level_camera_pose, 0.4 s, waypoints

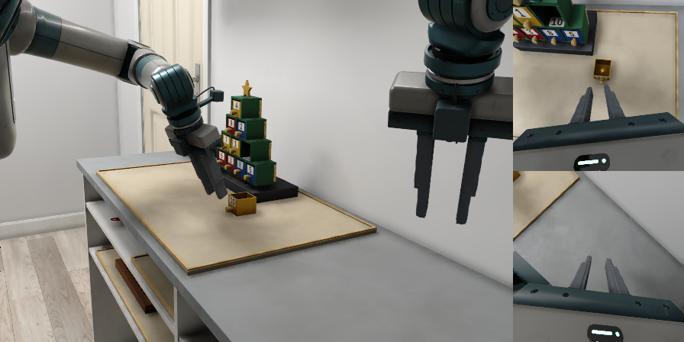R 232 188 548, 16 93 34, 91 0 -42, 34. L -80 324 1018, 31 90 30, 69 0 -72, 28. Base. Camera 395, 1 26 96, 100 -3 0
R558547387516593534591500458034 L480581504531590530569500428028 B500500500

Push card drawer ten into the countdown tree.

L480586504543587525550500414028
